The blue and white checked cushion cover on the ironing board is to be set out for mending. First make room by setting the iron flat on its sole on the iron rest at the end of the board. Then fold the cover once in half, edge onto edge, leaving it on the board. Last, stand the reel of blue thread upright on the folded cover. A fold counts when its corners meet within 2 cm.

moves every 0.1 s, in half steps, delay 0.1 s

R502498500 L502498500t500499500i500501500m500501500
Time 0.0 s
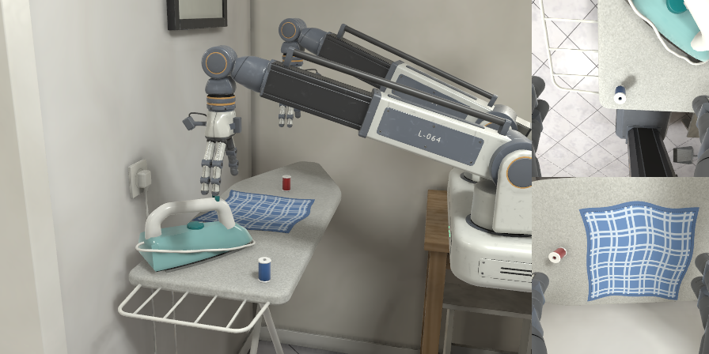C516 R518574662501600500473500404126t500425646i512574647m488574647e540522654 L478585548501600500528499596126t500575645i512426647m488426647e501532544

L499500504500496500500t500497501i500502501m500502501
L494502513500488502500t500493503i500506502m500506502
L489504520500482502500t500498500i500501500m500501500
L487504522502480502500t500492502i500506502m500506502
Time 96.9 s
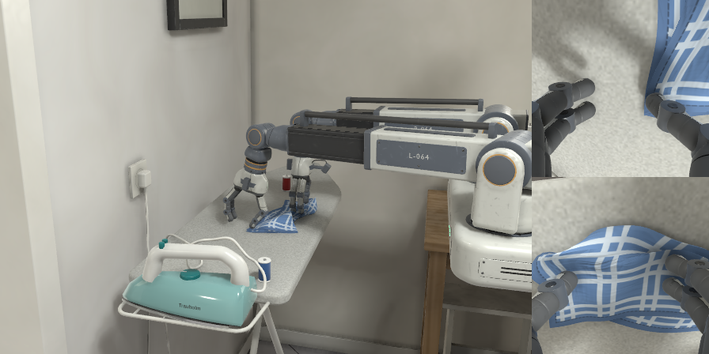C516 R526637654500600500469500405078t500452645i512547647m488547647e550574645 L485636623478597510589524461045t500532646i512470646m488470646e518576602

R510498497500494500500
R515498492500490500500
R519498489500488500500
R519498489500486500500
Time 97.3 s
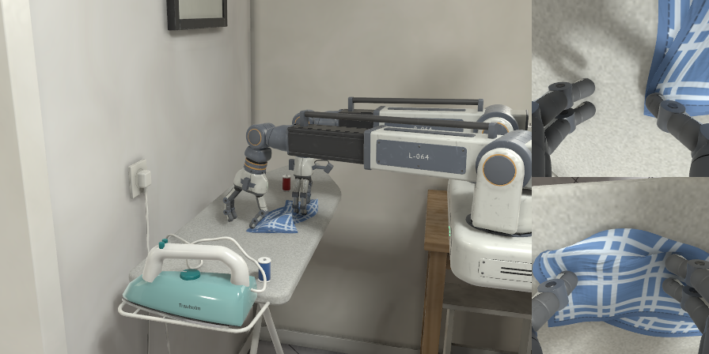C516 R529637653500600500475500403078t500452645i512547647m488547647e552574644 L485636623478597510589524461045t500532646i512470646m488470646e518576602

R517496492500486500500i500499500
R515496492500488500500
hold
R504496497 Lt500500499
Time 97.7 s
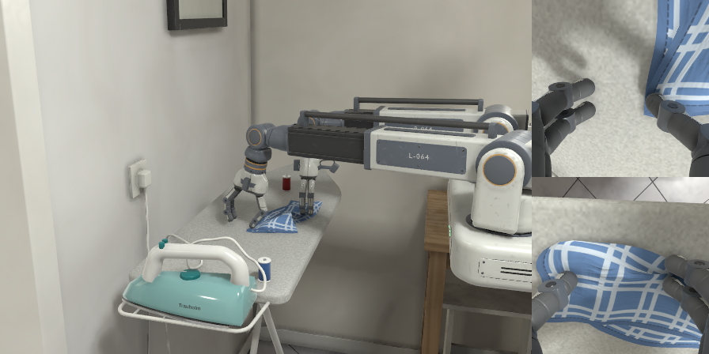C516 R531636651500600500483500402077t500452645i512547647m488547647e555574643 L485636623478597510589524461045t500532646i512470646m488470646e518576602

R502484498
R502468498
R500458500
R496456503t500498500i500502500m500502500 Lt500501501
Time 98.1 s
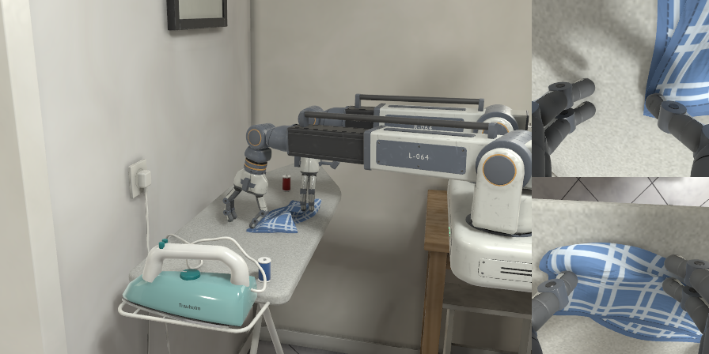C516 R531631651500600500483500402077t500452645i512547647m488547647e555569643 L485637623478597510589524461045t500531645i512470646m488470646e518576602

R491460507500504500500
R484464514500510500500t500496500i500504500m500504500
R475470522500514500500
R467476527500516500500t500496500i500504500m500504500 L500500498
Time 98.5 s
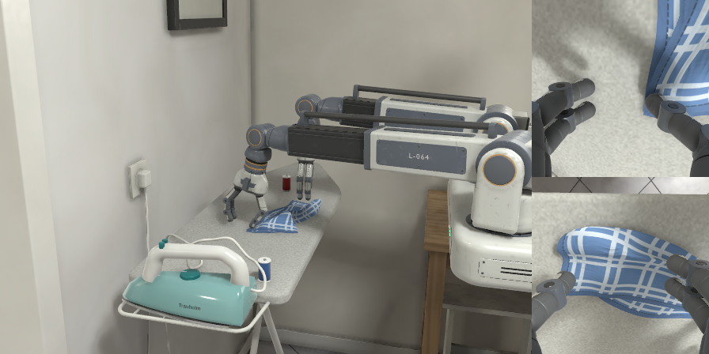C516 R529624654500600500478500402083t500450645i512549647m488549647e553565644 L485637623478597510589524461045t500532645i512470646m488470646e518576602

R465480527500516500500t500496500i500504500m500504500
R465480527500516500500m500503500 Lt500501501
R469482524502516500500t500496500i500504500m500504500
R476484519502512500500
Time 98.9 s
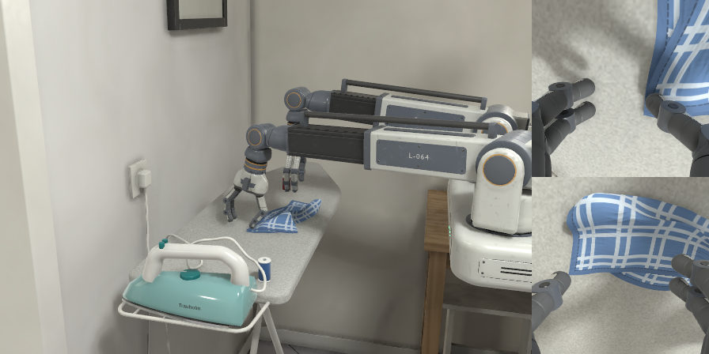C516 R521620660500600500467500406090t500446645i512553647m488553647e546561650 L485636623478597510589524461045t500531645i512470646m488470646e518576602

R487490510500506500500t500498500
hold
hold
hold
R511498509493500505500t500502500i500498500m500498500
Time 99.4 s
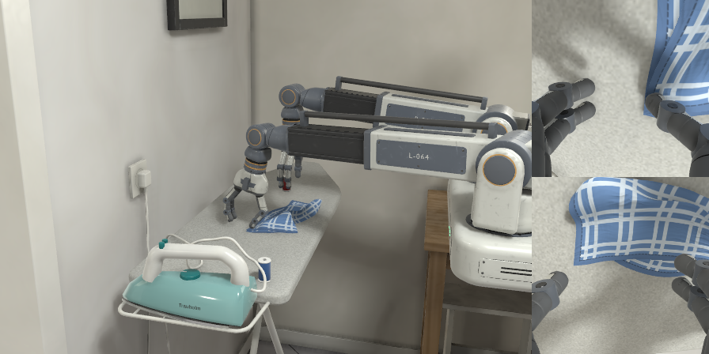C516 R519619662500600500463500407095t500443645i512555647m488555647e542560652 L485636623478597510589524461045t500531646i512470646m488470646e518576602

R521500519483500508500t500506500i500497500
R528500527477502509500t500505500
R528500529477502511500t500502500
R528500529477500511500t500506500i500495500m500495500
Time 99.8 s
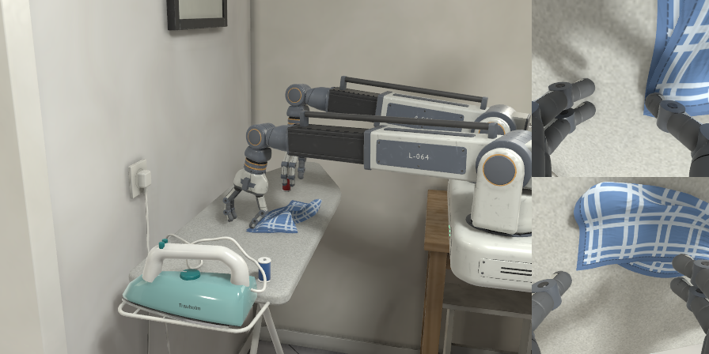C516 R522619665496599490463489408089t500448645i512553647m488554647e547560660 L485636623478597510589524461045t500531646i512470646m488470646e518576602

R528500527475500511500t500502500
R528500527475500509500t500502500i500495500
R528500529475502509500t500501500i500495500m500495500
R528500529477502511500i500495500
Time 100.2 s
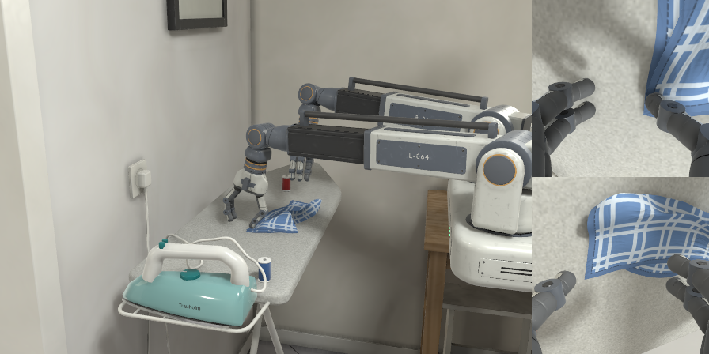C516 R528620671487595470464467413081t500451645i512548647m488549647e557563677 L485636623478597510589524461045t500531646i512470646m488470646e518576602

R528502527477500511500t500506500i500495500m500495500
R528502527477500509500t500503500i500495500m500495500
R528502529475502509500t500506500i500495500m500495500
R530502528475502511500t500507500i500495500m500495500
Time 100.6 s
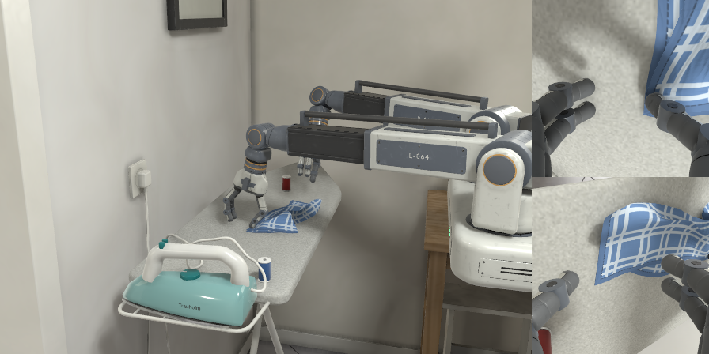C516 R534620677480587454466450420072t500455645i512543647m488544647e565568689 L485636623478597510589524461045t500531646i512470646m488470646e518576602

R528500527477500511500t500504500i500495500m500495500
R528500527477500509500t500505500i500495500m500495500
R528502527477500509500t500505500i500495500m500495500
R525502523479502509500i500495500m500495500 Lt500502500
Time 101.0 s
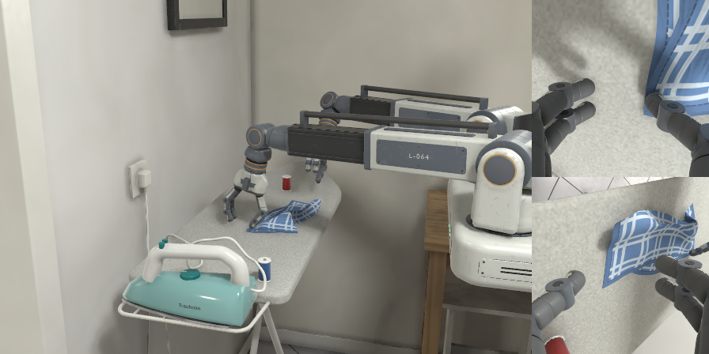C516 R539621683474575440470434431060t500461645i512537647m488538647e573574702 L485636623478597510589524461045t500531646i512470646m488470646e518576602

R521500519481502509500t500501500i500499500m500499500
R512498511489500506500t500505499i500496499m500495499
Rt500502500i500499500m500497500 Lt500502501
Rt500505500i500496500m500496500
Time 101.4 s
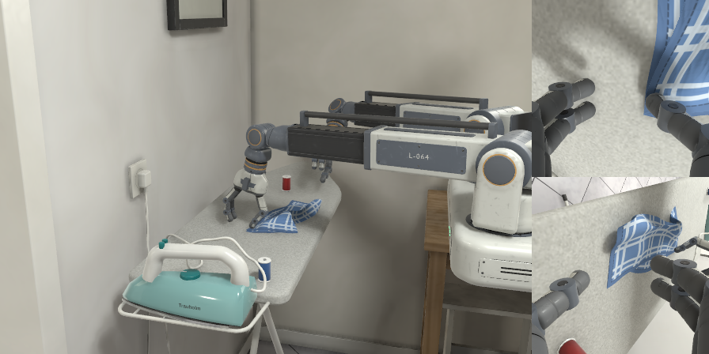C516 R542621686469567432473425439051t500465645i512533646m488534646e576578707 L485636623478597510589524461045t500532645i512470646m488470646e518576602

Rt500500501i500500501m500499500
R501500496
R500506484t500503500i500497500m500497500
R498514472
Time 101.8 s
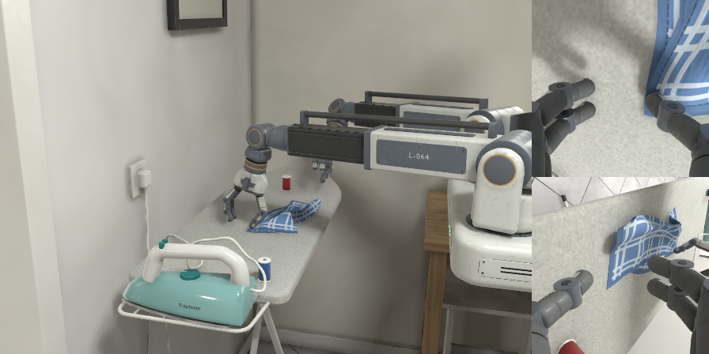C516 R542622685470567432473426439048t500467646i512532647m488532646e576578706 L485636623478597510589524461045t500532646i512470646m488470646e518576602

R497518464t500504499
R497520460t500503500i500497500m500497500
R495522460t500503500
R497524464t500507499i500494499m500495499
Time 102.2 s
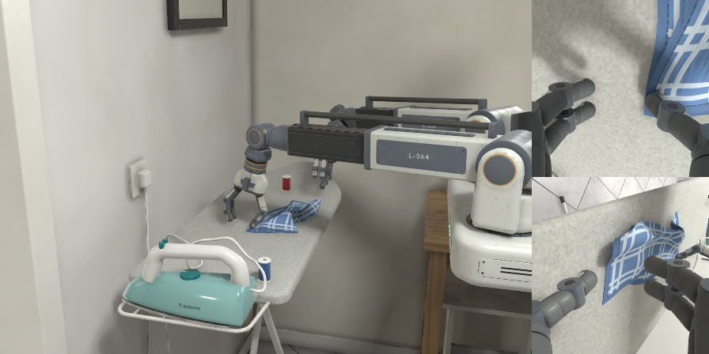C516 R542626678470567432473426439041t500471645i512528647m488529646e576581701 L485636623478597510589524461045t500532646i512470646m488470646e518576602

R497524474t500501500i500499500m500499500
R498522482t500505499i500495499m500496499
R498520488t500500501i500498501m500498501
R499518492t500503500i500497500m500498500
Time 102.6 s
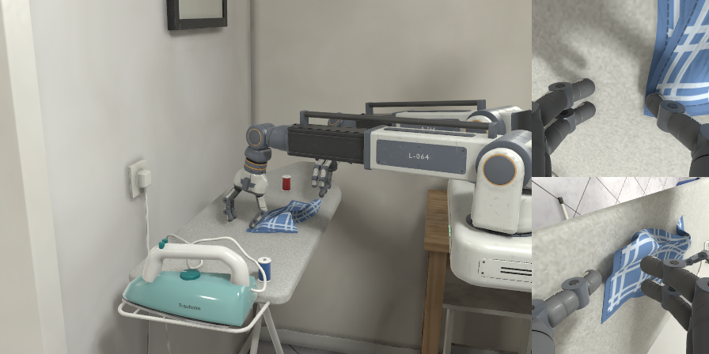C516 R541632673470567432473426439032t500476645i512524646m488525646e576587696 L485636623478597510589524461045t500531646i512470646m488470646e518576602

R499512496t500499501i500500501m500499501
R502504498 Lt500502500
Ri500501500
hold
R499496496
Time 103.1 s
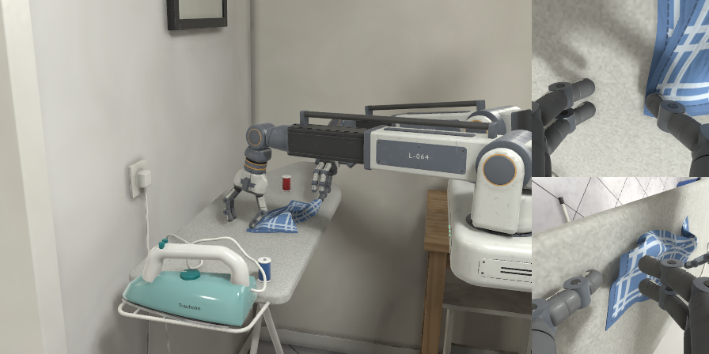C516 R541634673470567432473426439032t500475646i512524647m488524647e576588695 L485636623478597510589524461045t500532645i512470646m488470646e518576602

R496498488
R491498481
R491500477
R491498475 Lt500502501
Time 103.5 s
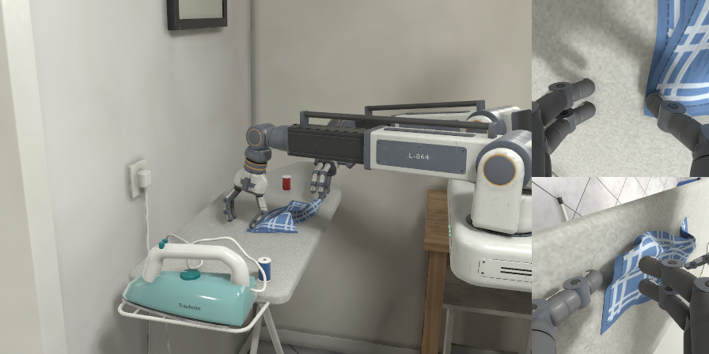C516 R540634670470567432473426439032t500475646i512524647m488524647e574588692 L485636623478597510589524461045t500532645i512470646m488470646e518576602

R491498475
R491498477
R491498479
R491496481
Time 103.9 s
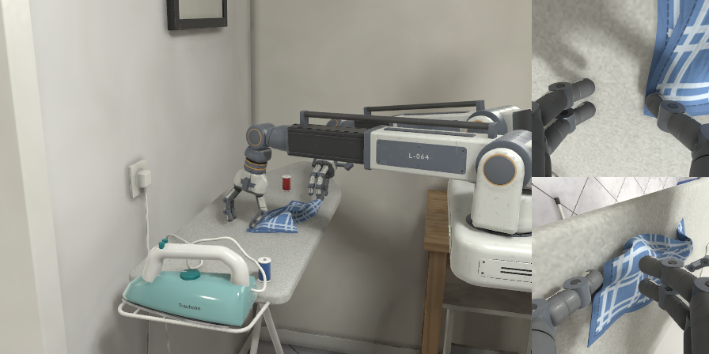C516 R538634665470567432473426439032t500475646i512524647m488524647e573588688 L485636623478597510589524461045t500532645i512470646m488470646e518576602

R491496481
R491496481
R496498486
hold
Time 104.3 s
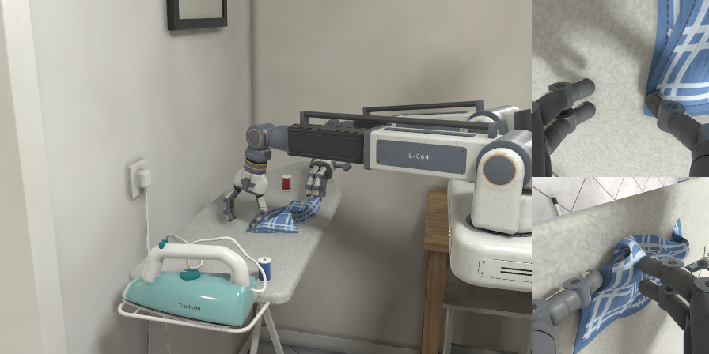C516 R536634662470567432473426439032t500475646i512524647m488524647e572588686 L485636623478597510589524461045t500532646i512470646m488470646e518576602

hold
hold
R499482510508504497500t500499500i500501500m500501500
R494468519515508492500t500497500i500502500m500503500
R485466522520514487500
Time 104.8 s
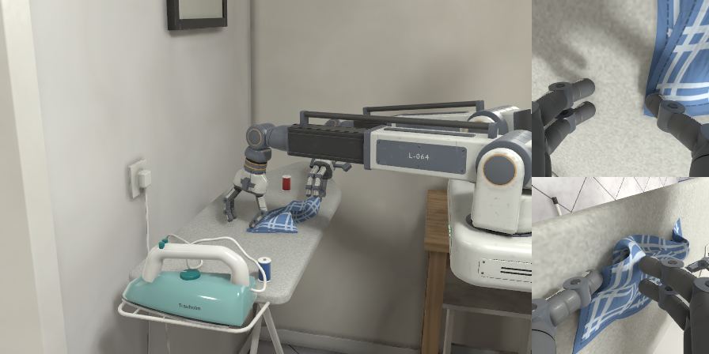C516 R536632663470570435471428437033t500475646i512525647m488524647e572584685 L485636623478597510589524461045t500532646i512470646m488470646e518576602

R475474524526516484500t500497500i500503500m500503500
R464486517528518482500
R455500510528520482500t500497500i500503500m500503500
R450510507528520482500
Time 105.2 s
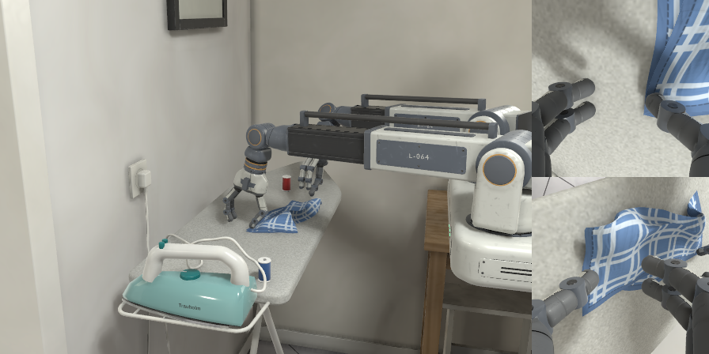C516 R530629668472584453455445429039t500471646i512527647m488528647e564575679 L485636623478597510589524461045t500532646i512470646m488470646e518576602

R452510506528520482500t500497500i500503500m500503500
R458508504524518485500
R466506503520514487500
R482504500511508492500
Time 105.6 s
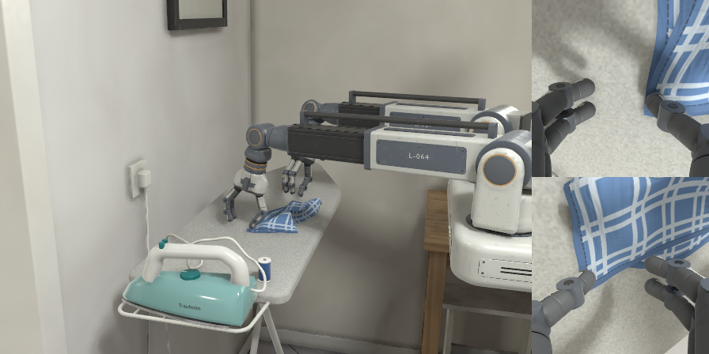C516 R521631670477593471441463428044t500469646i512530647m488530647e556573673 L485636623478597510589524461045t500532646i512470646m488470646e518576602

R494500499 Lt500503500
hold
hold
R497510496
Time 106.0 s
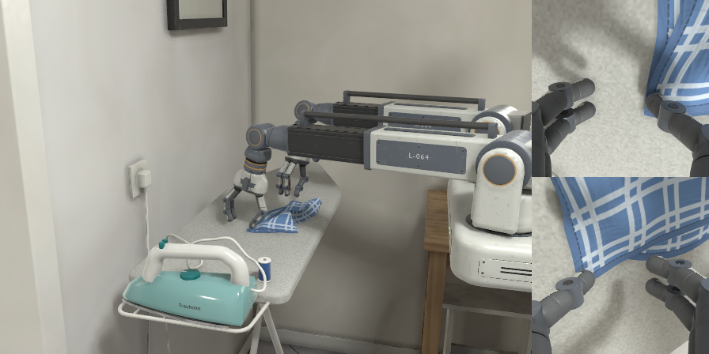C516 R519632670480595476438469428045t500468646i512531647m488531647e552572671 L485636623478597510589524461045t500532645i512470646m488470646e518576602

R495522495 Lt500502501
R497522494
R497516496
R490508497
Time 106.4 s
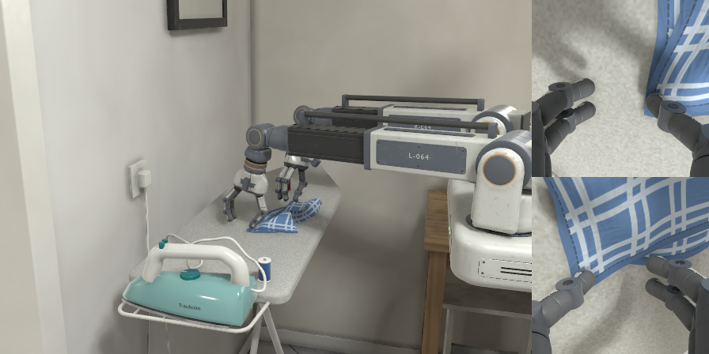C516 R518636670480595476438469428045t500468646i512531647m488531647e551576671 L485636623478597510589524461045t500532645i512470646m488470646e518576602

R481502496
R475500495
R473500496
R473500494
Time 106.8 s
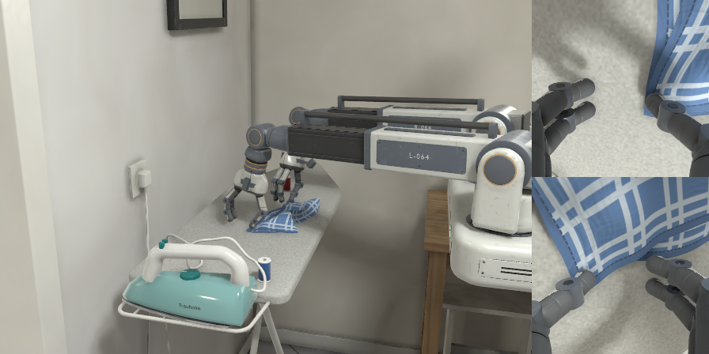C516 R514637669480595477438469428045t500469646i512531647m488531647e548576670 L485636623478597510589524461045t500532645i512470646m488470646e518576602

R475500491
R476500487
R476500485
R478500483
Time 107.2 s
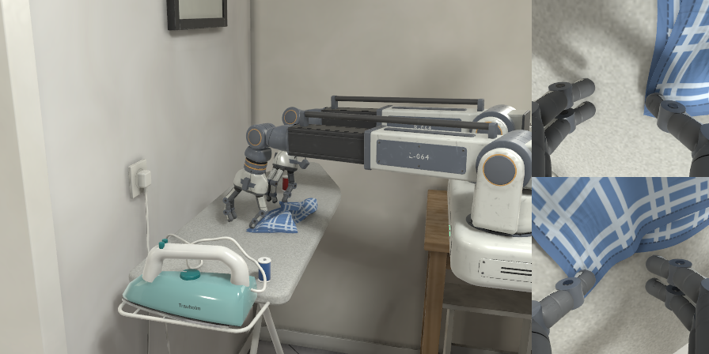C516 R508637667480595477438469428045t500468646i512531647m488531647e542576669 L485636623478597510589524461045t500532645i512470646m488470646e518576602

R478500483
R480500483
R480500483 Lt500503501
R480500483
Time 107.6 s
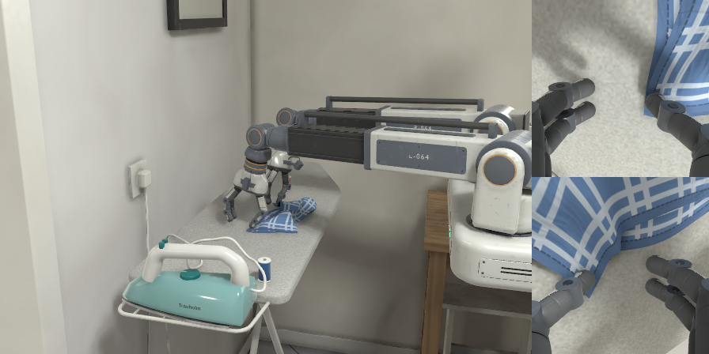C516 R504637664480595477438469428045t500468646i512531647m488531647e539576667 L485636623478597510589524461045t500532645i512470646m488470646e518576602

R482500484
R488500489
hold
hold
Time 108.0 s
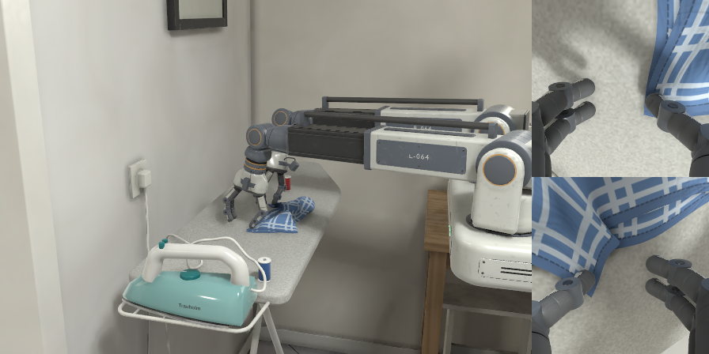C516 R501637662480595477438469428045t500468646i512531647m488531647e536576665 L485636623478597510589524461045t500532646i512470646m488470646e518576602

hold
R500486500
R502470502
R508460503
R517460508498498500500t500502500i500499500m500498500
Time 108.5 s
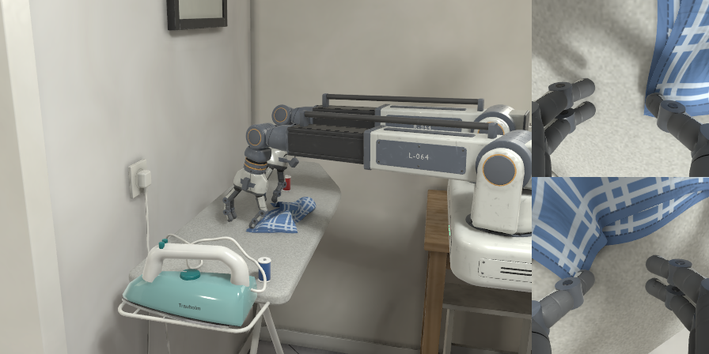C516 R502632663480595477438469428046t500468646i512531647m488531647e537573666 L485636623478597510589524461045t500532646i512470646m488470646e518576602

R533466518495494505500t500501500m500499500
R548476530489490510500
R562484538485488512500t500501500i500498500m500499500
R566488540483486512500i500499500
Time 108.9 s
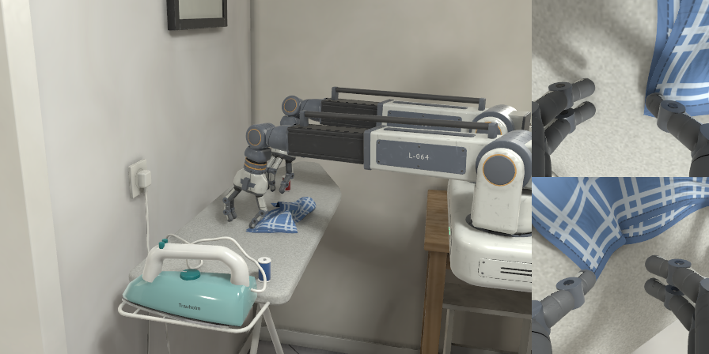C516 R509627667477593470443462427044t500469646i512530647m488530647e543570671 L485636623478597510589524461045t500532646i512470646m488470646e518576602

R561498532483486512500t500505499i500497499m500496499
R556506525482486513500t500501500i500499500m500499500
R551516517480486513500
R546522512480486513500t500499500
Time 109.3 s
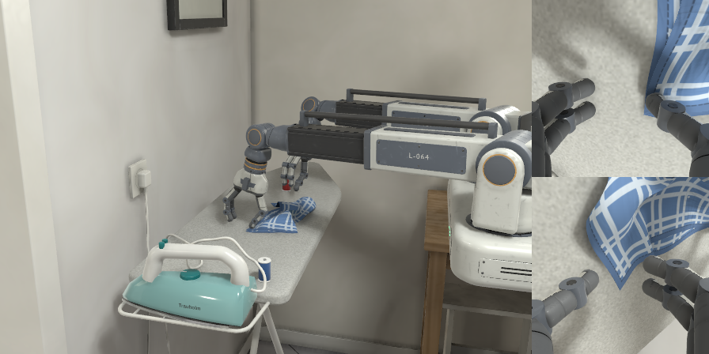C516 R521627674472585456455448428039t500472645i512528646m488528647e556573683 L485636623478597510589524461045t500532646i512470646m488470646e518576602

R537524507483488510500 Lt500503500
R529518504485492508500
R516510502
hold
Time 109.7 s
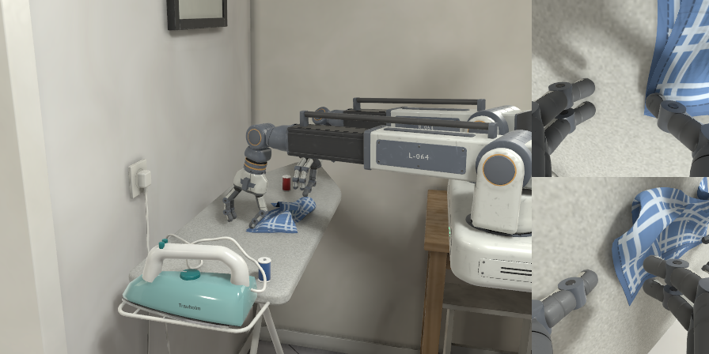C516 R528632675470577444464436432040t500471645i512528647m488528647e564581691 L485636623478597510589524461045t500532645i512470646m488470646e518576602

hold
hold
R502488498503508494500t500499500
R503480496504516485500i500501500m500501500 Lt500502501
R507472495507522479500t500499500
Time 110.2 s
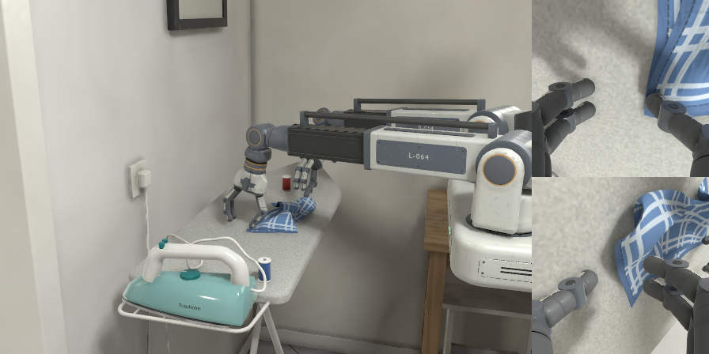C516 R529631675470578445459438433041t500471645i512528647m488528647e565579690 L485636623478597510589524461045t500532645i512470646m488470646e518576602

R507470495509524477500t500498500i500502500m500502500
R505470493509526477500
R503474494509528477500t500498500i500502500m500502500
R505480491507528477500
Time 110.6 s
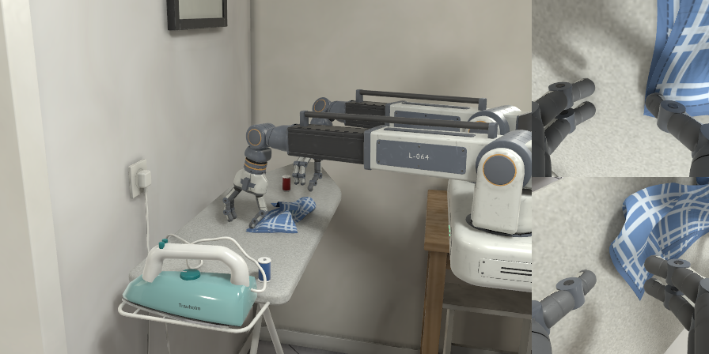C516 R530626675475586456438450439044t500469645i512530647m488530647e564571684 L485636623478597510589524461045t500531645i512470646m488470646e518576602

R505486489507528479500t500499500
R504492487508528481500i500501500
R502494488510530485500t500499500i500501500m500501500
R502496488510532485500
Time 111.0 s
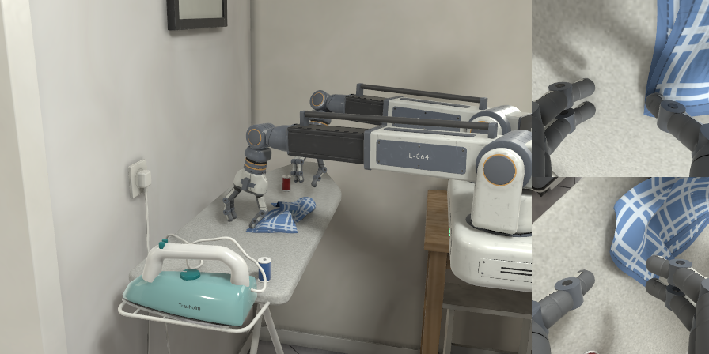C516 R531624673480592466420465451046t500468645i512531647m488531647e563567677 L485636623478597510589524461045t500531645i512470646m488470646e518576602

R502498486510532485500t500499500i500501500m500501500
R502502486510532485500
R502502486510532485500t500499500i500501500m500501500
R502502484508532485500
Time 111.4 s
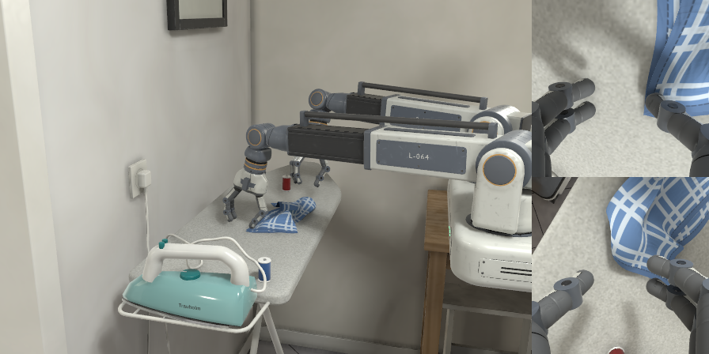C516 R531624671483596476409476467047t500467645i512532647m488532647e562566671 L485636623478597510589524461045t500531645i512470646m488470646e518576602

R502504484508532487500t500499500i500501500m500501500
R502504484510532487500
R500504484510532485500t500499500i500501500m500501500
R500504484510532485500i500501500
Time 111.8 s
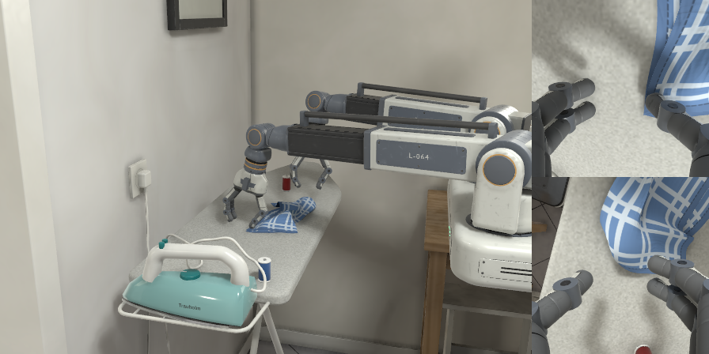C516 R532625668490599487401489492049t500466645i512532647m488532647e559565662 L485636623478597510589524461045t500531645i512470646m488470646e518576602

R502506486508532485500t500499500i500501500m500501500
R502506484508532485500
R500504484508532485500
R500502486508528487500
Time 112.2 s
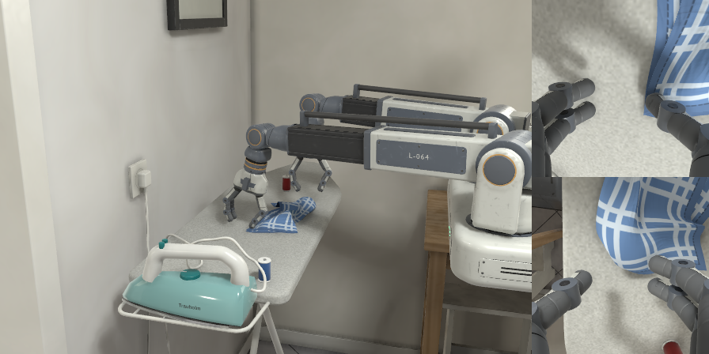C516 R532627665499600495401500515050t500466645i512533647m488533647e554566656 L485636623478597510589524461045t500531645i512470646m488470646e518576602

R501502490507520491500
R501502494503510496500
hold
hold
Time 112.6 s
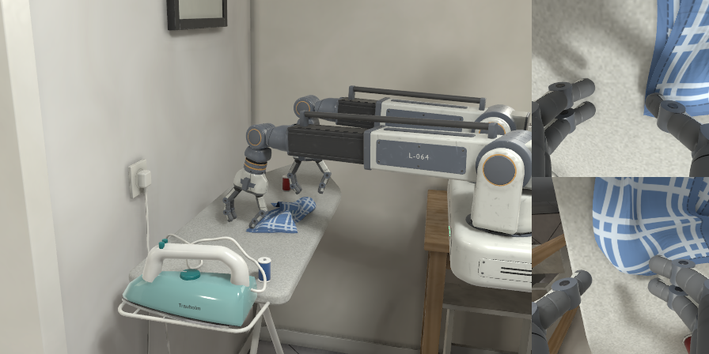C516 R532628663505600499404505527051t500465645i512533647m488533647e552567654 L485636623478597510589524461045t500531645i512470646m488470646e518576602

R502496500500500500500
R502498500
R500510498
R497522496
R496528497
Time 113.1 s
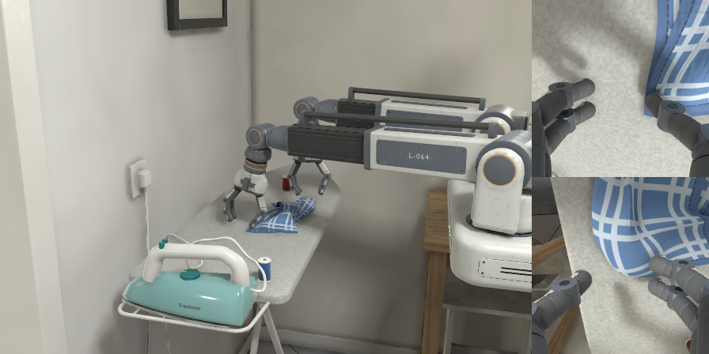C516 R532630663505600498404505527051t500465645i512533647m488533647e552569653 L485636623478597510589524461045t500531645i512470646m488470646e518576602

R496528499
R498526498
R498520498
R500514498
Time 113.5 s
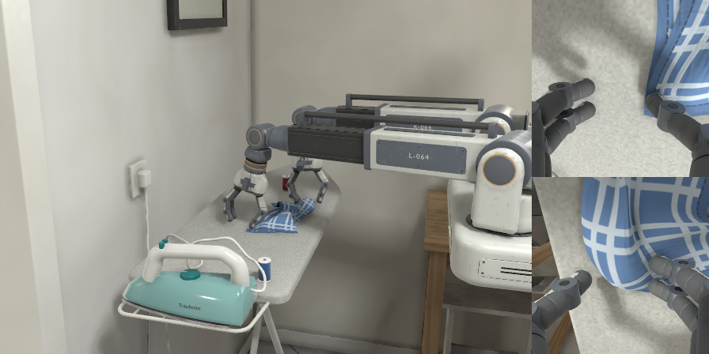C516 R531636663505600498404505527051t500465645i512533647m488533647e551573653 L485636623478597510589524461045t500531645i512470646m488470646e518576602

R500512498i500499500m500499500
Rt500504499i500497499m500497499
R498500500t500503500i500496500m500496500
R496498501i500498500m500498500
